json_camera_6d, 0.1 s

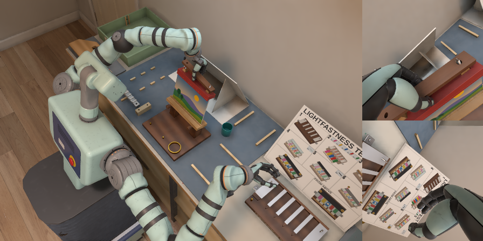R 323 206 1037, 88 47 7, 31 -68 66, 29, tips 12 18 104, 18 60 105, 4 60 105. L 62 -175 1231, -24 77 59, -68 30 -67, 10, tips 12 -28 105, 18 -51 106, 4 -50 105. Base. Camera 1192, 1 -58 -81
{"right": {"position": [0.323, 0.206, 1.037], "rotation": [-0.363, 0.559, 0.745, 0.313, -0.681, 0.663], "gripper": 0.029, "thumb": [0.012, 0.018, 0.104], "index": [0.018, 0.060, 0.105], "middle": [0.004, 0.060, 0.105]}, "left": {"position": [0.062, -0.175, 1.231], "rotation": [0.688, 0.565, -0.456, -0.685, 0.296, -0.666], "gripper": 0.010, "thumb": [0.012, -0.028, 0.105], "index": [0.018, -0.051, 0.106], "middle": [0.004, -0.050, 0.105]}, "base": [0.000, 0.000, 0.000]}

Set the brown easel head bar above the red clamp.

{"right": {"position": [0.323, 0.206, 1.037], "rotation": [-0.363, 0.559, 0.745, 0.313, -0.681, 0.663], "gripper": 0.029, "thumb": [0.012, 0.018, 0.104], "index": [0.018, 0.059, 0.105], "middle": [0.004, 0.059, 0.105]}, "left": {"position": [0.063, -0.176, 1.231], "rotation": [0.688, 0.564, -0.456, -0.685, 0.296, -0.666], "gripper": 0.013, "thumb": [0.012, -0.026, 0.105], "index": [0.018, -0.053, 0.106], "middle": [0.004, -0.052, 0.105]}, "base": [0.000, 0.000, 0.000]}
